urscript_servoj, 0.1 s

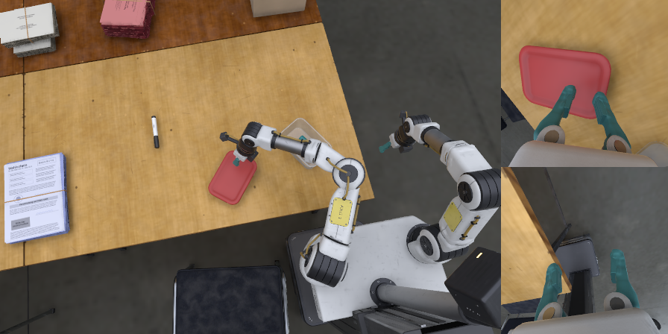R joints -4 15 -6 120 2 45 -4, 411 -191 85, 0 0 -100, 0 -100 0, 72. L joints -33 71 -79 94 -121 -67 -12, 478 365 68, -6 29 -96, 65 -72 -25, 26. Torso joints 512. Camera 93 380 1264, 28 -4 -96, -19 -98 -2
servoj([-0.0661, 0.2578, -0.1078, 2.0949, 0.0370, 0.7884, -0.0636]) # right
rq_move(0) # right
servoj([-0.5774, 1.2343, -1.3845, 1.6455, -2.1199, -1.1634, -0.2171]) # left
rq_move(162) # left
set_torso([0.512])

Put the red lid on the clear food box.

servoj([-0.4988, 1.3042, -1.3825, 1.4252, -2.1908, -1.3587, 0.0035]) # left
